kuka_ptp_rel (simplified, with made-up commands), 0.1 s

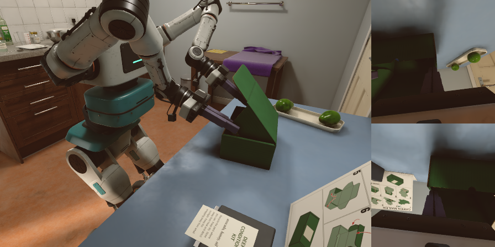R joints 121 11 -135 130 -151 84 141, 528 -89 113, 93 -1 -36, 3 100 4, 2. L joints 126 26 -129 130 -137 71 122, 525 116 124, 83 1 -56, -3 100 -3, 2. Torso joints 258. Base. Camera 611 -674 438, -34 81 -48, 92 39 1

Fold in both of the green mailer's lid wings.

R: GRIP(4.4)
L: PTP_REL {A1 0.02, A2 0.09, A3 -0.02, A4 -0.07, A5 0.00, A6 -0.20, A7 -0.15}
L: GRIP(4.4)
